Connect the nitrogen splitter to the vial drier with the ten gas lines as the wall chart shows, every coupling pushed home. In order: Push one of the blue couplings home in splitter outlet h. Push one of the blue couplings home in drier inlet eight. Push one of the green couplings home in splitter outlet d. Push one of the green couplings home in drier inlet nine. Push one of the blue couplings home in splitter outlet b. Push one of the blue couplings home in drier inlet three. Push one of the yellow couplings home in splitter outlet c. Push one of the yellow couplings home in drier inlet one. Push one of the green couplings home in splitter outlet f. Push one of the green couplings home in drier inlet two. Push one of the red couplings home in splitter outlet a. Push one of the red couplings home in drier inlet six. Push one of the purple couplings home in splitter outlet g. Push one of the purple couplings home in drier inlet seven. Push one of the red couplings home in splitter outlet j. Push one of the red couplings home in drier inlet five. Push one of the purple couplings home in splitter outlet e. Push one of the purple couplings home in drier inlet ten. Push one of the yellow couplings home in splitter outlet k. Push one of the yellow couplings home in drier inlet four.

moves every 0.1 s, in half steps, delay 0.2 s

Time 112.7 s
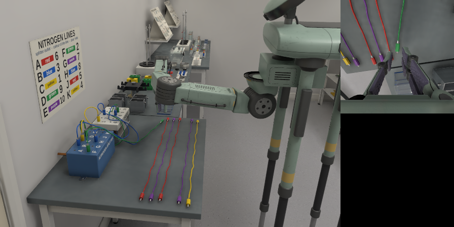C522 R491649630501600504404500529022e499593537

R500500498
R500502496502502500500
R495510489502510500500
R489520479500520500500
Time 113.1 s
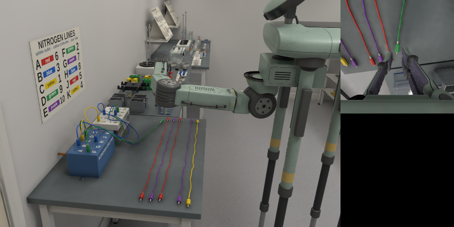C522 R491650630501600505405500530022e499594537

R489532477500522500500
R492540483500518500500
R497544490
R500540498498504500500e500512498
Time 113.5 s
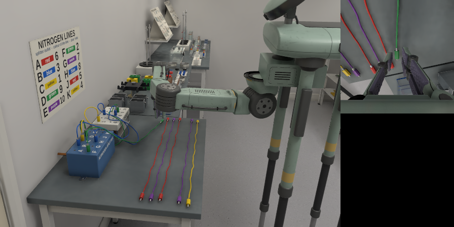C522 R489656626502600505410500543022e499598533

R500528500
R500514500500500500500
R500506500
hold
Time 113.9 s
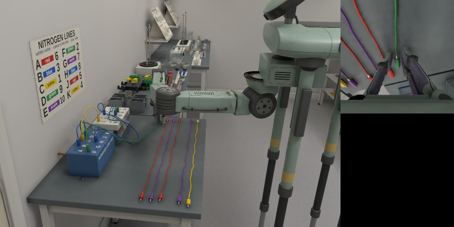C522 R489662625502600505410500544022e499600533

R500504500500500500478
hold
hold
hold
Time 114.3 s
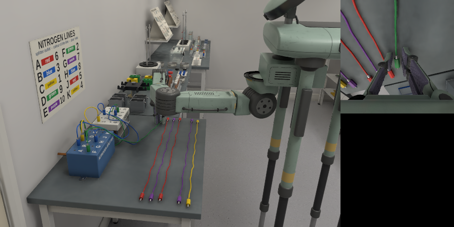C522 R489662626501600505410499544017e499600533

hold
hold
hold
hold
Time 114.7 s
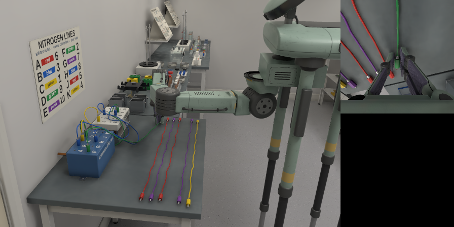C522 R489662626501600505410499544012e499600533

hold
hold
R500484498498500498500
R499462494494498501500
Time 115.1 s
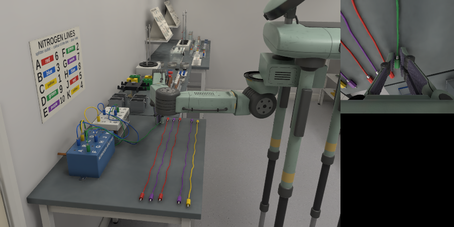C522 R489662625501600505410499544012e499600533

R495436489487498506500
R487420479481500510500e504434520
R472412465474506515500e508422519
R456412449468510520500e512422517
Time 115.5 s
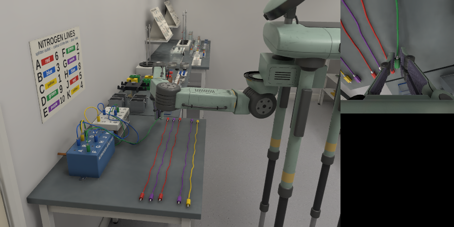C522 R488650623498600497410500544012e499592535

R442424436467516524500e515432504
R431434428467522526500e517438492
R424436422467524526500e520440483
R420436421465526526500e521444477
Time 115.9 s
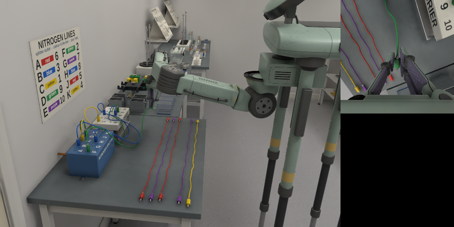C522 R476634610480595476416496554012e502577536

R422440421467526526500e523450473
R422440423467526528500e524452469
R423442427467526528500e526456465
R425446432469528528500e519474459
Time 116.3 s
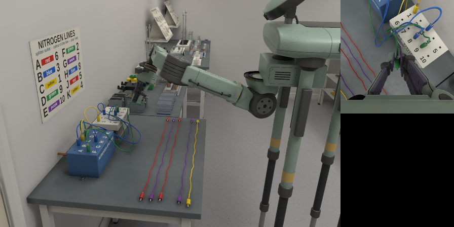C522 R459620594456581461429496570012e507566530

R433458448473530529500e513496454
R441472465480532531500e506514451
R448486484484534534500e498534450
R453494498488536534500e496544448
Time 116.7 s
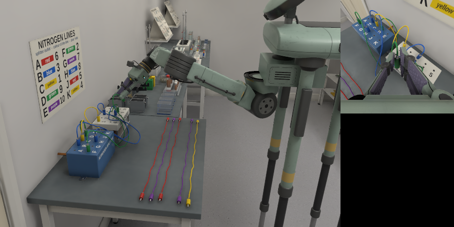C522 R444611582432561459447497585012e510564521

R458500505490538533500e498544452
R461502507490538533500e502546447
R461502507490538535500e508538449
R461504507490538535500
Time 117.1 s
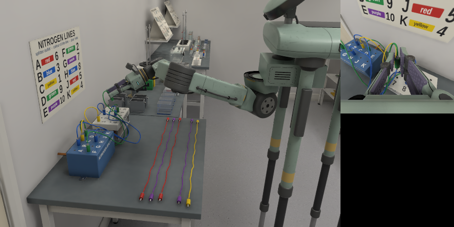C522 R434610583411538476472495596012e510573510

R465510508490536531500
R469518508491534529500
R476536505495530523500
R484550502496524517500
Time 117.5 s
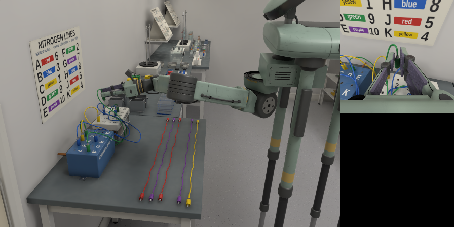C522 R427612584401515499499498600012e512578501

R492562501499516510500
R496566500501508506500
R498556500500504504500
R500540500
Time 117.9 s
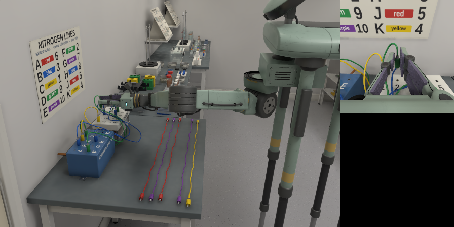C522 R425624585401506511511500599012e512588497

R500522500
hold
R500502500
hold
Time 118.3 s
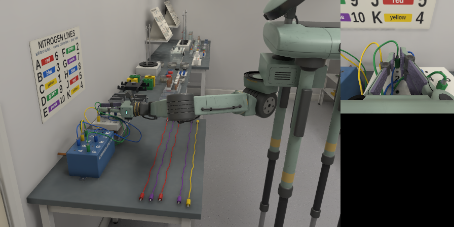C522 R425630585401505512512500599012e511592498

hold
R500506500
R500512502
R500516502
R498518500
R500524500
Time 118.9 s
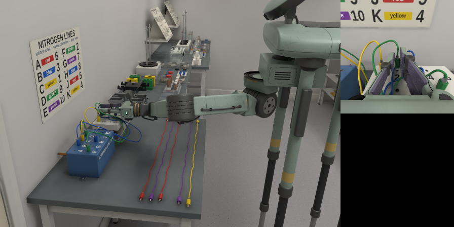C522 R425631585401505512512500599012e510594498

R500534500e495512507
R498546500500500496500
R498554500
R498550500
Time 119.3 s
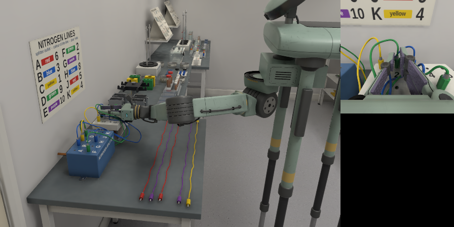C522 R425633585401502512512500599012e510596499

R498546500
R498528500
R498508500
R498502500
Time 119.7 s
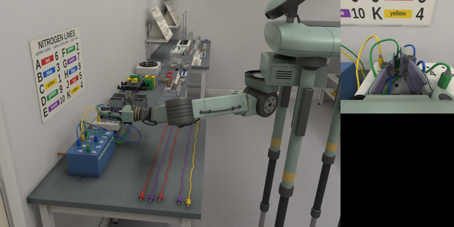C522 R425634585401500512512500599012e509597499

R500498500
hold
hold
R502498500500500500510
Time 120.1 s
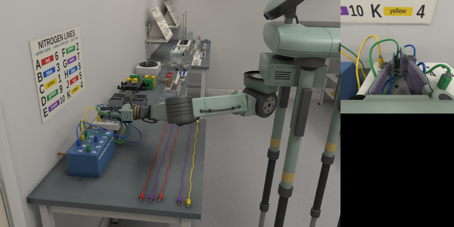C522 R424634585401505512512500599012e510595498

hold
hold
hold
hold
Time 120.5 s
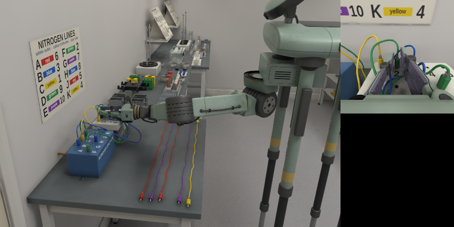C522 R425633585401505512512499599021e510595498

hold
R516498498
R534494496
R553482492
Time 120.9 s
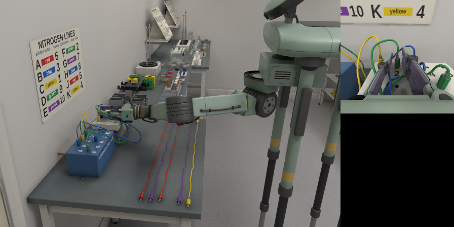C522 R426633585401505512512500599022e510594498

R569470488500502498500
R573460471498508498500e542452451
R569458451498514496500e568438427
R559464422497526494500e612434396
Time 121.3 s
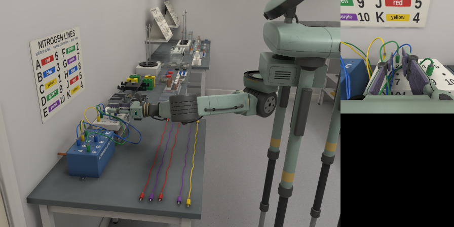C522 R439628582401506515515500599022e516589491

R549474403497534492500e651438381
R543484386497542490500e685456381
R540488380497546490500
R536492383495544491500
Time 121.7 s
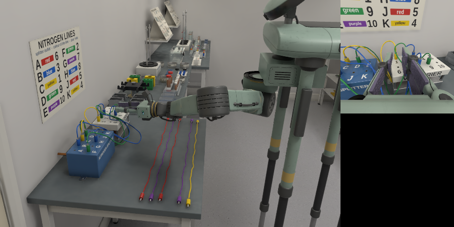C522 R450622563408511536537501593022e544576468

R535496387493542489500
R533500387486540488500
R531504391480536484500e590580477
R530512400472534483500e549540492
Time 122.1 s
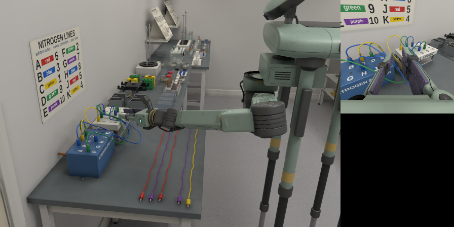C522 R457620539424521561563502578022e578589453

R527518408463532480500e520494500
R524518418457528481500
R522518419455526481500
R524520418455528481500
